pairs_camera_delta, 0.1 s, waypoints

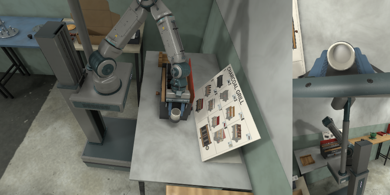R 149 79 889, -2 90 44, -100 -5 6, 48. Base. Camera 857, 0 -64 -77

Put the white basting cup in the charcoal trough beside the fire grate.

position x=+0 y=+0 z=+0 rotation rx=+0.1 ry=+0.0 rz=+0.0 grip=+10 | base forward=+0 left=+0 turn_left=+0.0
